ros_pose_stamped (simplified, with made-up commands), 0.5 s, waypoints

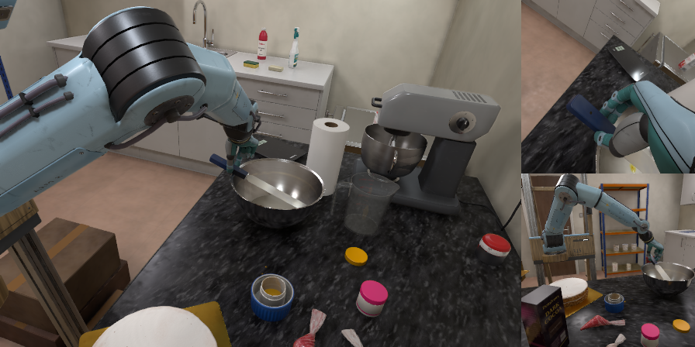R 518 525 148, -13 1 -99, 3 100 0, 18, tips 16 29 124, 24 63 125, 5 61 125, -10 43 56, -22 42 51. Camera 728 -265 617, -14 85 -51, 98 21 8
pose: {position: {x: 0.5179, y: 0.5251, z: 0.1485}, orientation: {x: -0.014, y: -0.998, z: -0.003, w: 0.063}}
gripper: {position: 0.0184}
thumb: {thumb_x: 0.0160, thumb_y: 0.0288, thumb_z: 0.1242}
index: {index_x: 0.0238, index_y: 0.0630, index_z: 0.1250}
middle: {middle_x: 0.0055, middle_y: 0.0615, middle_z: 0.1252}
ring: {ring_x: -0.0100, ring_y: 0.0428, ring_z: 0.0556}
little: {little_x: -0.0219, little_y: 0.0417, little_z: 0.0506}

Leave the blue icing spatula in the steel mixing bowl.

pose: {position: {x: 0.5178, y: 0.5252, z: 0.1487}, orientation: {x: -0.015, y: -0.998, z: -0.004, w: 0.063}}
gripper: {position: 0.0200}
thumb: {thumb_x: 0.0162, thumb_y: 0.0282, thumb_z: 0.1242}
index: {index_x: 0.0237, index_y: 0.0635, index_z: 0.1255}
middle: {middle_x: 0.0047, middle_y: 0.0615, middle_z: 0.1252}
ring: {ring_x: -0.0104, ring_y: 0.0423, ring_z: 0.0558}
little: {little_x: -0.0212, little_y: 0.0409, little_z: 0.0512}
